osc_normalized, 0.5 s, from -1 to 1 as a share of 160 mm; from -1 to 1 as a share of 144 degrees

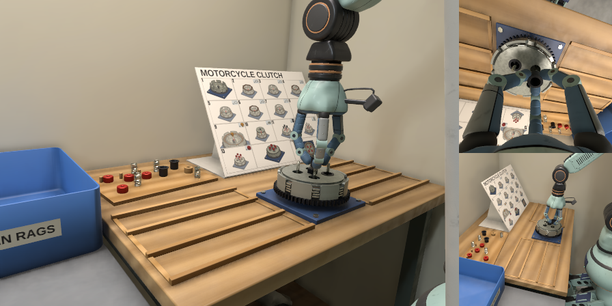R 258 39 100, -1 0 -100, 11 99 0, 17, tips 0 -17 147, 14 8 147, -14 8 146. Base. Camera -197 486 258, 85 -47 -24, -48 -88 4

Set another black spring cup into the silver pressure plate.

[0.000, 0.002, -0.121, 0.000, 0.000, 0.000, 0.97, 0.000, 0.000, 0.000, 0.000, 0.000, 0.000, 0.000, 0.000, 0.000, 0.000, 0.000, 0.000]
